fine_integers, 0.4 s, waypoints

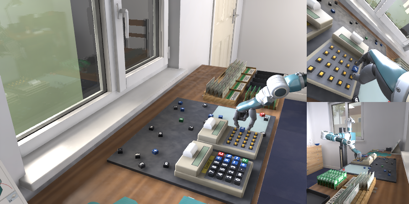R 379 -402 821, 0 2 -100, 100 -1 0, 16, tips 15 25 124, 15 69 125, 7 43 72, -10 40 62, -21 40 57. Base. Camera 224 684 1413, 43 -80 -42, -88 -47 -1
37921,-40249,82091,-22222,-22008,-158,1586,1490,2502,12429,1521,6893,12509,668,4283,7170,-979,4028,6216,-2140,3991,5665,0,0,0

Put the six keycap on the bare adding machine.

40871,-43006,84045,-23360,-20864,-168,1670,1500,2427,12433,1518,6902,12506,616,4326,7342,-978,4026,6482,-2122,3959,5941,4,4,0
